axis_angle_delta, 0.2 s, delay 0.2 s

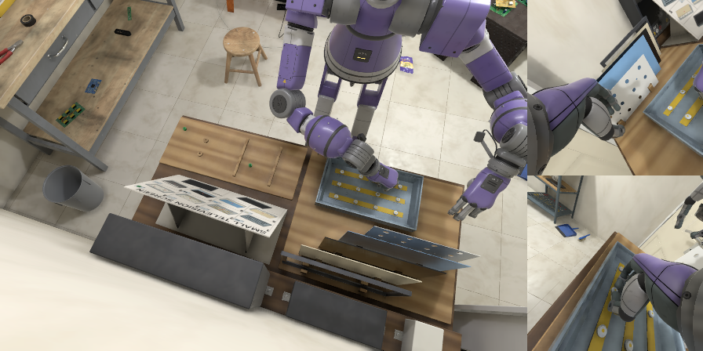R 381 175 862, 0 4 -100, -1 100 4, 1, tips 18 36 106, 18 60 108, 7 45 64, -10 42 57. L 462 360 1016, 21 0 -98, -92 34 -19, 30, tips 15 -25 124, 23 -70 126, 7 -70 125, -10 -40 67. Camera 836 -28 1853, -34 -18 -92, -31 95 -7

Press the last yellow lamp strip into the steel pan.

right position: 0.0 -0.1 -1.4; rotation: -0.98 0.09 -0.15 0.2; gripper: 0.0; thumb: 0.1 0.5 -0.2; index: 0.1 -0.5 -0.2; middle: 0.0 0.0 -0.1; ring: 0.0 0.1 0.0
left position: 0.0 0.0 0.0; gripper: 3.0; thumb: 0.0 0.0 0.0; index: 0.0 0.0 -0.1; middle: 0.0 0.0 0.0; ring: 0.0 0.0 0.0
